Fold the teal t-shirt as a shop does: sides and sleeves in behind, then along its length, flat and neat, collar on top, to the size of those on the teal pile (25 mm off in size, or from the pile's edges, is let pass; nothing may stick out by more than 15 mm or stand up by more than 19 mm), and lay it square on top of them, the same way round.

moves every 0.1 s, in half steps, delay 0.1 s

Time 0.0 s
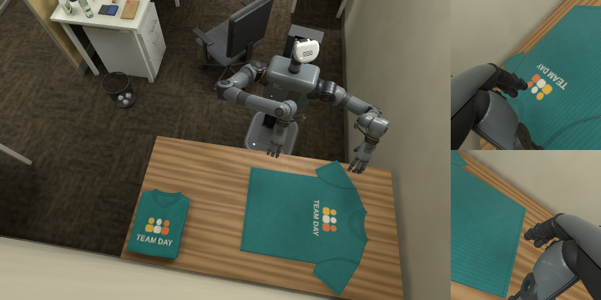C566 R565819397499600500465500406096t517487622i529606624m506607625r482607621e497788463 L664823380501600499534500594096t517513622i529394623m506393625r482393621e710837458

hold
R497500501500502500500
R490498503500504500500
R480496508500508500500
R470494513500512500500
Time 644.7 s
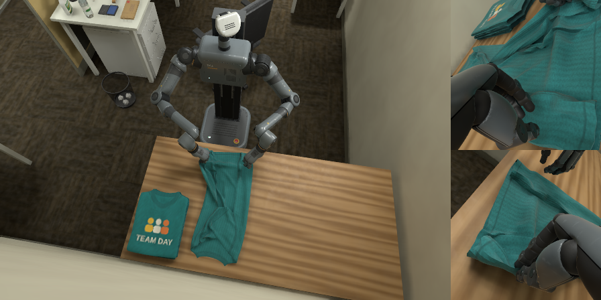C566 R462874405483598505594517470000t515539624i524550625m506552625r487548621e400833481 L534874398500600500577500564018t517470624i525436625m506436625r486435621e597846487

R526478509 L514484507499498502500m500493500
R531476509499500497500 L518482509497496501500
R535476508 L520480509497496501500i500499500
R535480508499502497500 L518480509499496502500
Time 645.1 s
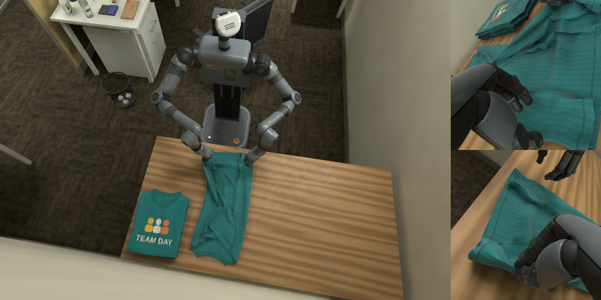C566 R467870406484599505594516470000t515539624i524550625m506552625r487548621e401832480 L537871399500600499576501565041t517482624i526425625m506425625r485425621e599845489

R537486509499502497500 L518480509499496502500
R537490509499500496500 L520480509499496502500
R538496507 L520478509499496502500
R538502507499500497500 L518478509499496502500
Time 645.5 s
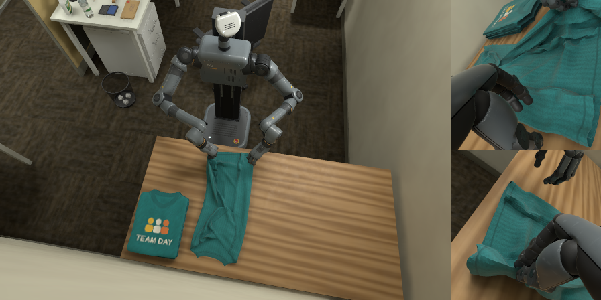C566 R475866408487599504594514469000t515539624i524550625m506552625r487548621e403833478 L541866401498600498574503568041t517482624i526425625m506424625r485424621e602844492

R540508506499500496500 L518480509499496502500
R540510506499500496500 L518480509497496501500
R540514506498500495500 L520480509497496501500
R540514506498500495500 L520480509
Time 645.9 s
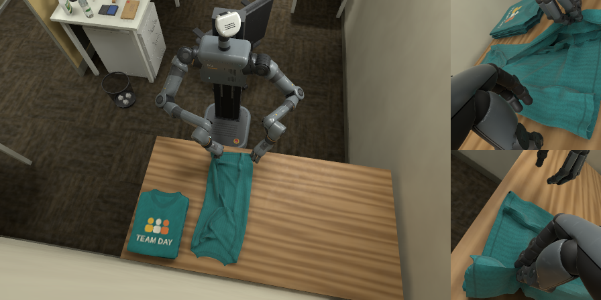C566 R484868409489599504595512470000t515539624i524550625m506552625r487548621e407834477 L545862403497600497572505570041t517482624i526425625m506424625r485424621e604843496

R538516505498500495500 L519478507499496502500
R537518503498500495500 L519478507499496502500
R535520502498500493500 L518480509499496502500
R533522503498500493500 L519480511
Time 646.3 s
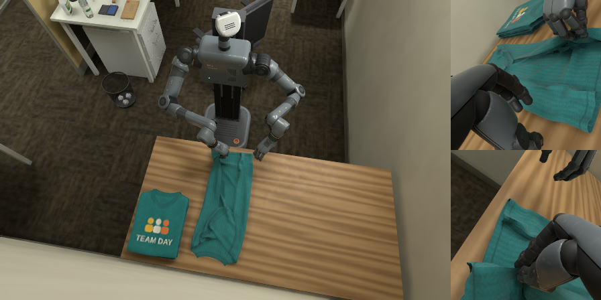C566 R493871410493600502595508469000t515539624i524550625m506552625r487548621e411837476 L549857405496600496570506572041t517482624i526425625m506424625r485424621e606842498

R528526504498500495500 L520480509497496501500
R527530503498500495500 L518480509
R522526499498500495500 L514484507499498502500
R517522500498500495500 L511486504499498502500
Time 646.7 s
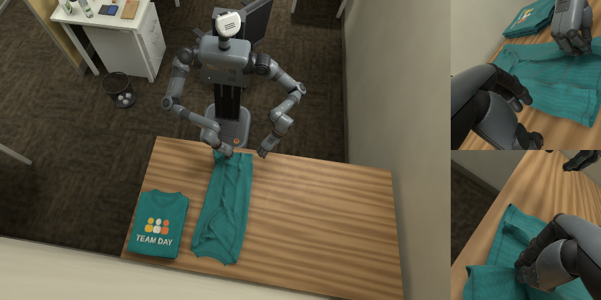C566 R500877411497600501595503469000t515539624i524550625m506552625r487548621e415840477 L553853407495600494568508573041t517482624i526425625m506424625r485424621e607841502

R510516501 L508490503
R506510500499500497500 L505496504500498500500
hold
hold
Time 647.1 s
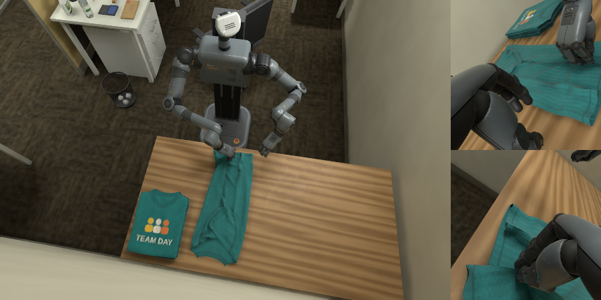C566 R502880410500600500595500469000t515539624i524550625m506552625r487548621e416842478 L555851408494600493567509574041t517482624i526425625m506424625r485424621e607841503

hold
R499500502
L500498500
R500500500
R503502499
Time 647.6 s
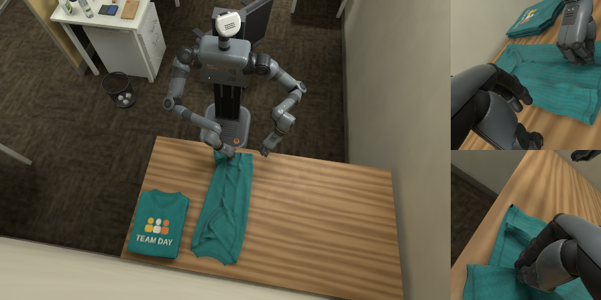C566 R503881411500600500595500469000t515539624i524550625m506552625r487548621e416842478 L555851408494600493567509574041t517482624i526425625m506424625r485424621e607841503

R504504499
R505508498
R505512498
R505514498
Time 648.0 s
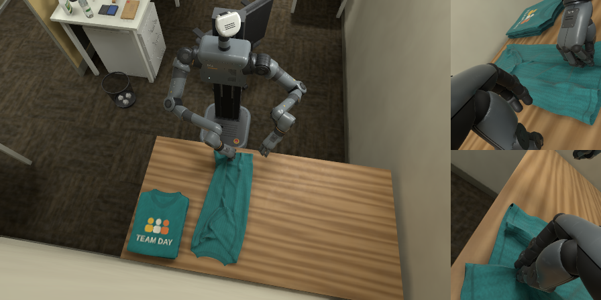C566 R503882410500600500595500469000t515539624i524550625m506552625r487548621e417842478 L555851408494600493567509574041t517482624i526425625m506424625r485424621e607841503

R503514499502500501500
R500514500501500503500
R498514499501500504500
R496510499501500504500
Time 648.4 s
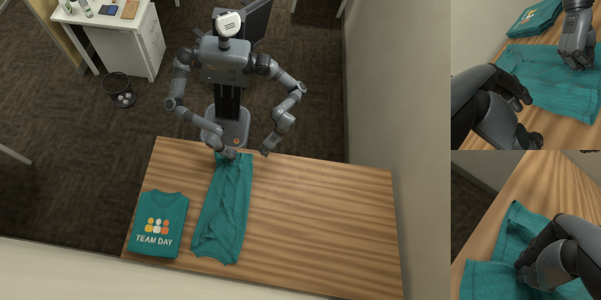C566 R504885410499600501595501469000t515539624i524550625m506552625r487548621e418843478 L555851408494600493567509574041t517482624i526425625m506424625r485424621e607841503

R496506501501500504500
hold
R500500500
hold
hold
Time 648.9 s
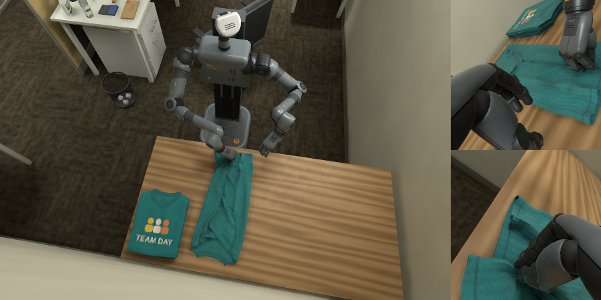C566 R503886410496600501595504469000t515539624i524550625m506552625r487548621e419842477 L555851408494600493567509574041t517482624i526425625m506424625r485424621e607841503

hold
R500500500
Ri498479490
Rt505524489i499488494m500496496r499506500
Rt503502497i501507499m500510499r499512501
R502500501t502485500i502520500m500516500r498521500
R503500499t502481500m500514499r499515500
Rt501482501i501516500m500512500r499508499
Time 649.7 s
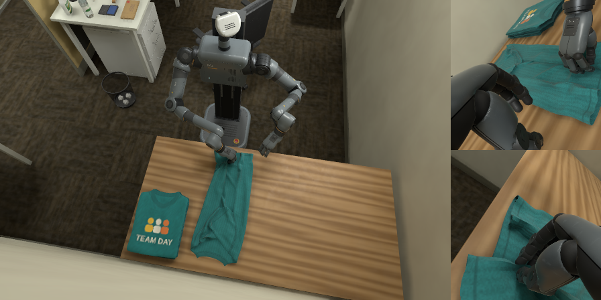C566 R503886410496600501595504469006t516537622i524558624m506561624r486560622e419842477 L555851408494600493567509574041t517482624i526425625m506424625r485424621e607841503

Rt500493500i501506500m500506500r499506499
Ri500502500
R502498501501502498500r500503500
Rt500501500
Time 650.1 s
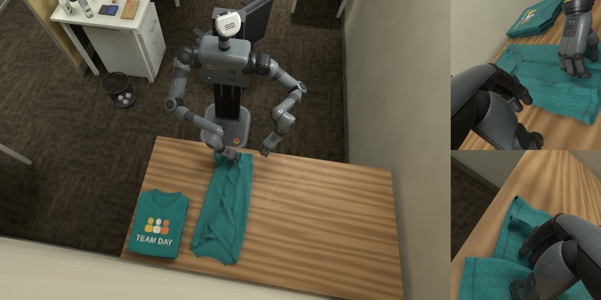C566 R504887409496600501595504469035t517521623i526572625m506572624r485571621e419842477 L555851408494600493567509574041t517482624i526425625m506424625r485424621e607841503

R500500500500500500500
hold
R500500500
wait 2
R500492500
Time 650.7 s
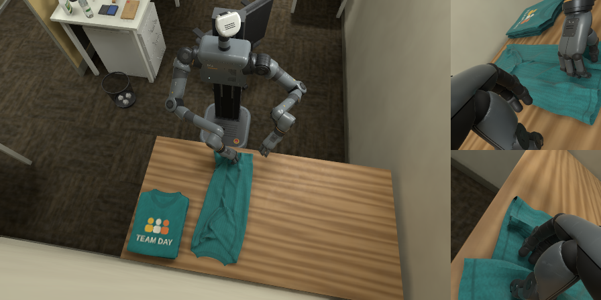C566 R504886409497600501595503469034t517522623i526572625m506572624r485572621e419842477 L555851408494600493567509574041t517482624i526425625m506424625r485424621e607841503

R498482499499504497500
R496468501499508496500
R493458502499510496500
R488466504499514497500
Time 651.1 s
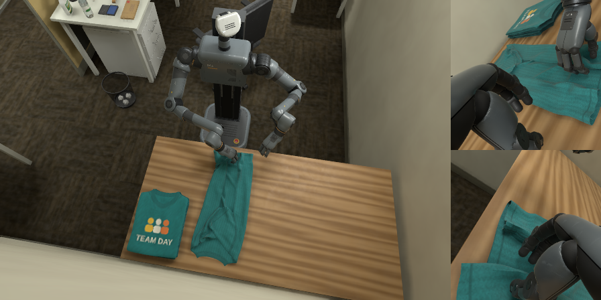C566 R503881409499600501594501465034t517522623i526572625m506572624r485572621e418842477 L555851408494600494567509574041t517482624i526425625m506424625r485424621e607841503

R482480504498520499500
R477490505500524500500
R471492505500526500500
R468494508500530500500
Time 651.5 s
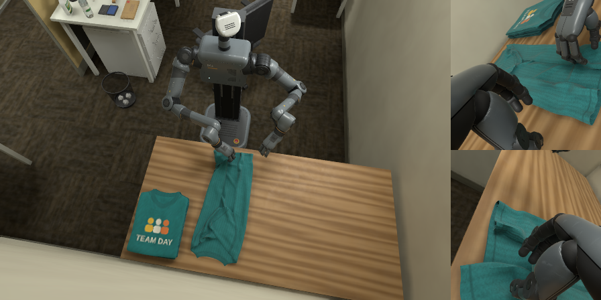C566 R499877410500600500587500451034t517522623i526572625m506572624r485572621e414843480 L555851408494600494567509574041t517482624i526425625m506424625r485424621e607841503

R467494510500532500500
R467496510500532500500
R465498509499532502500
R470500506499532502500
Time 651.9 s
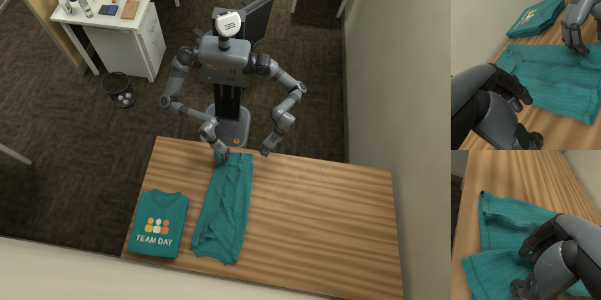C566 R492876412500600500573500432034t517522623i526572625m506572624r485572621e409847486 L555851408494600494567509574041t517482624i526425625m506424625r485424621e607841503

R475500506500532500500
R480508503502532501500
R484516503502530501500
R489524502500524500500
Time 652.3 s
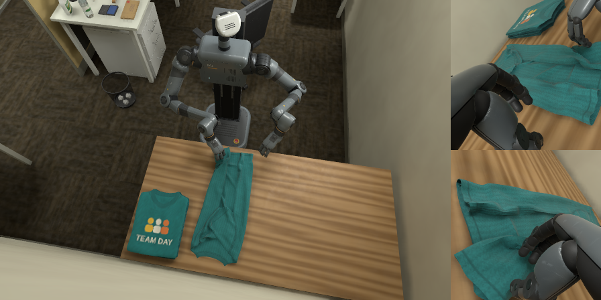C566 R486877413500600500554500416034t517522623i526572625m506572624r485572621e408850491 L555851408494600493567509574041t517482624i526425625m506424625r485424621e607841503

R493526502499518502500
R496520501499512502500
R498514499500508500500
R500508500500504500500
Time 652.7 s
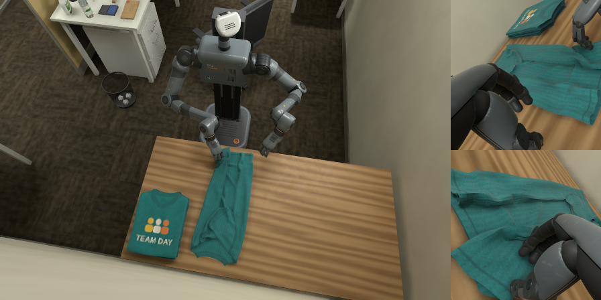C566 R485881413500600500543500410034t517522623i526572625m506572624r485572621e409853494 L555851408494600493567509574041t517482624i526425625m506424625r485424621e607841503

R500502500
hold
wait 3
R499504502
R499508502
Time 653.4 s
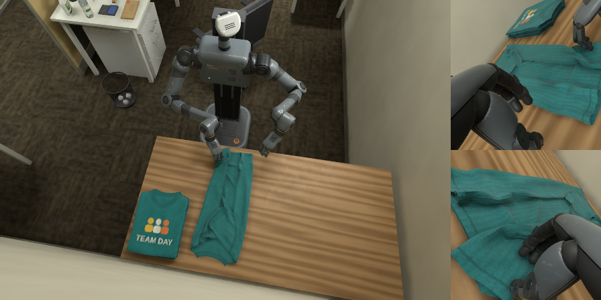C566 R485882413500600500542500409034t517522623i526572625m506572624r485572621e410854495 L555851408494600493567509574041t517482624i526425625m506424625r485424621e607841503

R499510502
R499510502
R499510502
R499510502
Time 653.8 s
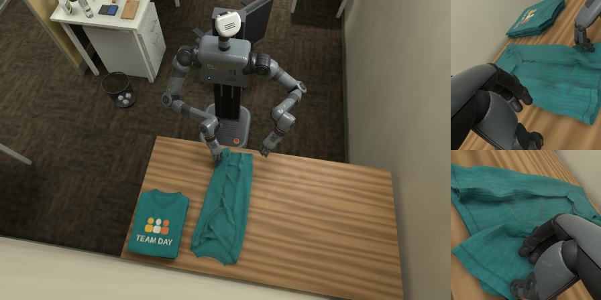C566 R485884414500600500542500409034t517522623i526572625m506572624r485572621e410854495 L555851408494600493567509574041t517482624i526425625m506424625r485424621e607841503

R499512502
R499512502
R499510502
R500510500
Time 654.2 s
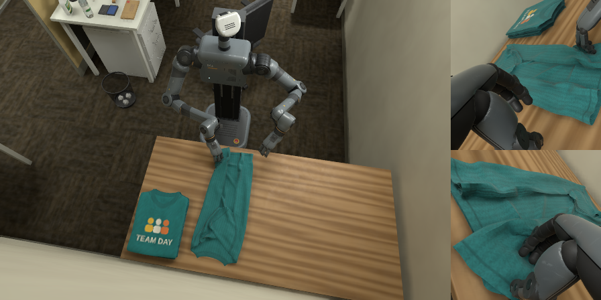C566 R485886414500600500542500409034t517522623i526572625m506572624r485572621e410855496 L555851408494600493567509574041t517482624i526425625m506424625r485424621e607841503

R500510500
R499512502
R500500500
hold
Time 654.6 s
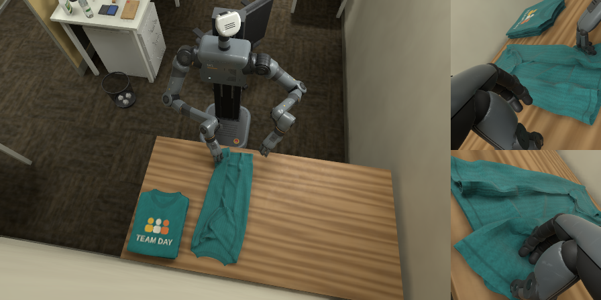C566 R485887414500600500542500409033t516522623i526572625m506571624r485572621e410855497 L555850408494600493567509574041t517482624i526425625m506424625r485424621e607840503

Rm500500501
Rt500499501
Rm500501501
hold
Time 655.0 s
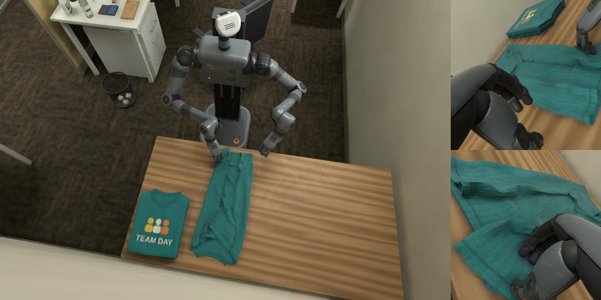C566 R485887414500600500542500409034t517522624i526572625m506571625r485572621e410855497 L555851408494600493567509574041t517482624i526425625m506424625r485424621e607841503

Rt501500500
R499502502
hold
R501504504
R501504509500502500500t500499500m500501500
R500504511
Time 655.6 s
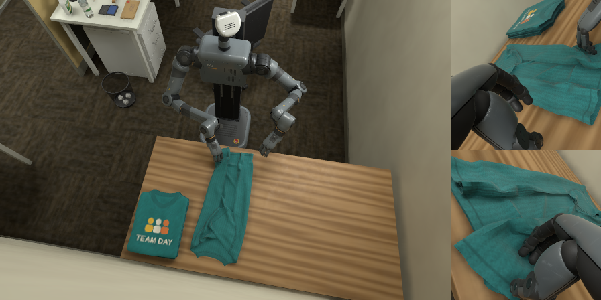C566 R485887414500600500542500409033t517522624i526572625m506572625r485572621e410855497 L555851408494600493567509574041t517482624i526425625m506424625r485424621e607841503

R500504511
R500504511502502501500
R500506513t500499500
R500506513500502500500i500499500m500499500
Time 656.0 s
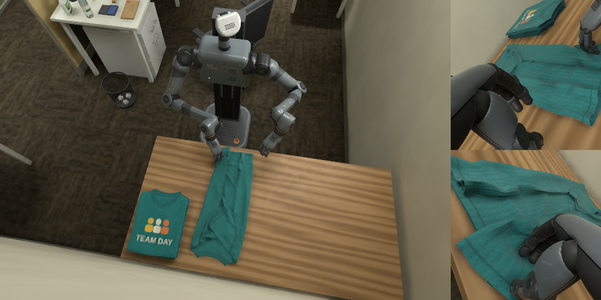C566 R485887416500600500541500409034t517522624i526572625m506573625r485572621e410856498 L555851408494600493567509574041t517482624i526425625m506424625r485424621e607841503

R500504513500504500500
R500506513
R500506511502502501500
R500506511m500499500
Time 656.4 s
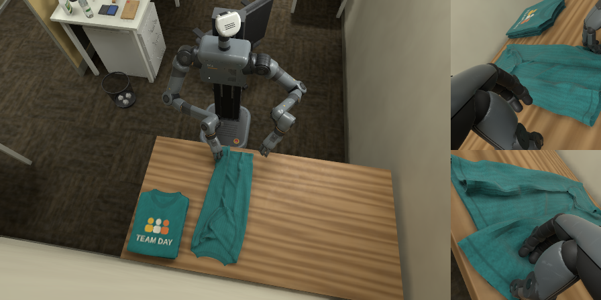C566 R485887418500600499539499408034t517522624i526572625m506573625r485572621e409857500 L555851408494600493567509574041t517482624i526425625m506424625r485424621e607841503

R500506511
R501504509503502499500m500498500
R500504506
hold
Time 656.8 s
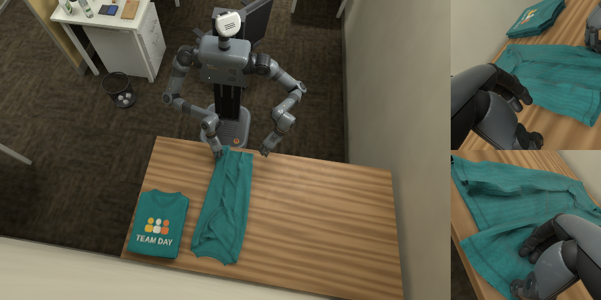C566 R485887420501600500538500407034t517522624i526571625m506572625r485572621e409857501 L555851408494600493567509574041t517482624i526425625m506424625r485424621e607841503

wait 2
R499498502
R499488502 L499498497500498500500
R497472501501500503500 L498498493500496500500
R496454501 L499498491500494500500
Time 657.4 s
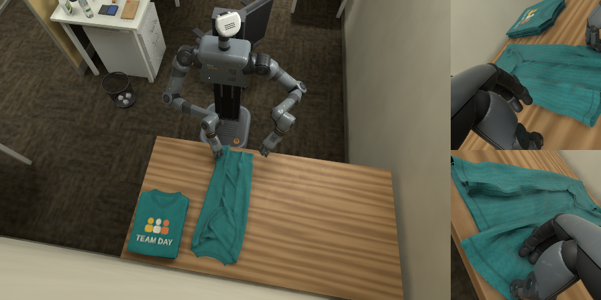C566 R485886420500600500538500407033t517522624i526571625m506571625r485572621e409857501 L555850408494600493566509575041t517482624i526425625m506424625r485424621e607841503

R493444502m500501500 L499496491500494500500
R489438500498502499500 L497496490500494500500
R484438498498504499500 L497496490500492500500
R478438496498506499500 L498496489497492501500
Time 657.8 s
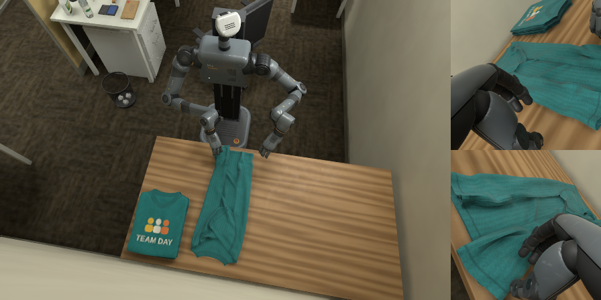C566 R484875421500600500537500407034t517521624i526571625m506571625r485572621e409855498 L555850405494600493563509577041t517482624i526425625m506424625r485424621e607840501

R475440493496508499500 L498496489497492501500
R469440491494508498500 L498496489500492500500
R464442489494510498500 L498496489500492500500
R460446488494512498500 L497496490500494500500
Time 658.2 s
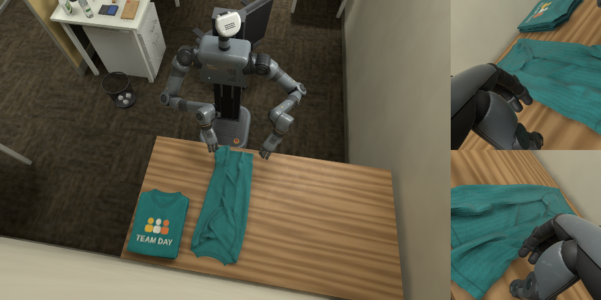C566 R478861419501600497532497405034t517521624i526571625m506572625r485572621e407853496 L554849403494600492558510581041t517482624i526425625m506424625r485424621e607840499

R460452488492512499500 L497496490498494499500
R464460489492512499500 L499498491498494499500
R473472493496510501500 L498498495500496500500
R483484494498506499500 L499498497
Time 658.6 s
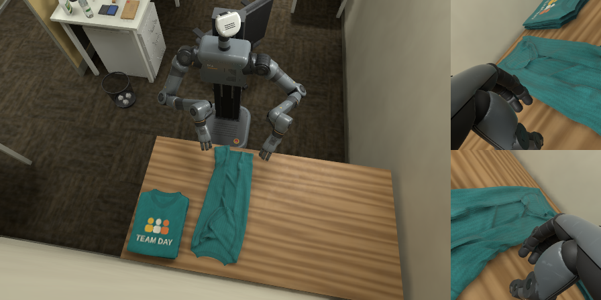C566 R470851416502600491523491403034t517521624i526571625m506572625r485572621e404851495 L554848401495599491554510584041t517482624i526425625m506424625r485424621e606840498

R493492495 L501500498500498500500
R498498499
hold
hold
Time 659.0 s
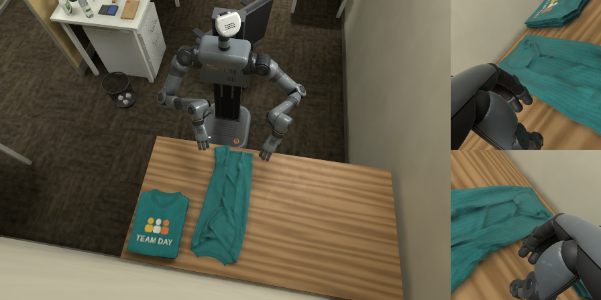C566 R467849416502600490521490403034t517521624i526571625m506572625r485572621e404850495 L554848400495600492552510585041t517482624i526425625m506424625r485424621e606840497

R500500500 B501500500
B509500500
B524500500
B539500500
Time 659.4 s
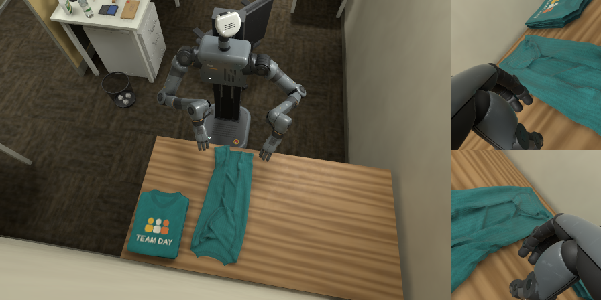C566 R467848414502599490521490403034t517521624i526571625m506572625r485572621e403850494 L553848399495599491552510585041t517482624i526425625m506424625r485424621e606840496

L498506489 B549500500
B553500500
B550500500
B540500500
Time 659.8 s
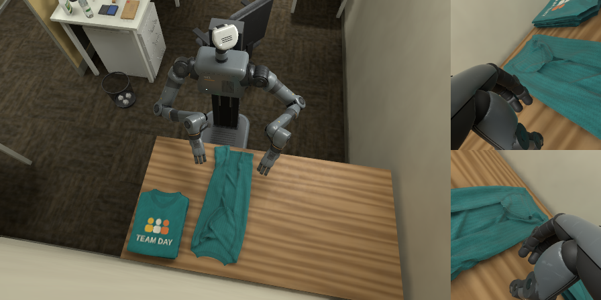C566 R463849392502600491521491403034t517521624i526571625m506572625r485572621e400850474 L550849376495600492552510585041t517482624i526425625m506424625r485424621e603840477

B525500500
hold
hold
R503496499500502500500t500502500i500499500m500499500r500499500 L496496501t500498500i500501500m500501500r500501500 B500500500
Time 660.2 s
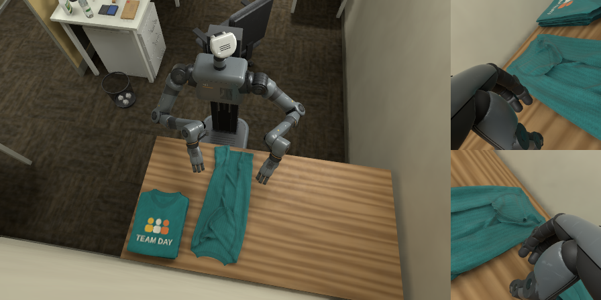C566 R462849383502600491521491403034t517521624i526571625m506572625r485572621e398850463 L548849367495600492553509585041t517482624i526425625m506424625r485424621e601840465

R506504477500506500500t500503500i500498500r500496500 L489504483500496500500t500494500i500505500m500505500r500505500
R510516448502512501500t501512498i499494499m500496499 L480516461503494499500
R513520433502516501500t500502500i500499500m500499500 L471520451503492499500t500495500i500505500m500505500r500504500
R519518422500520500500t501509498i500495499m500497499 L462522444501490498500i500502500m500501500r500503500
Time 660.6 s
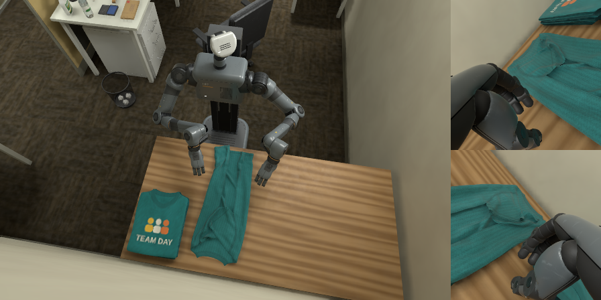C566 R463851376501600492515492401024t517528623i525567624m506569624r485568621e401849459 L545850362496600492550509586032t517477624i526429625m506429625r485429621e599840461

R521524410500522500500t499497500i500501500m500499500 L456526438501488498500t501488498i499507499m500504499
R519532403502522501500 L454534433503488499500t500498500i500501500m500501500r500502500
R520538407503522499500t499495501 L455538435503488499500t500491498i500506499m500504499
R519538417500520500500 L461540444500490500500t499505501i500498501m500500501
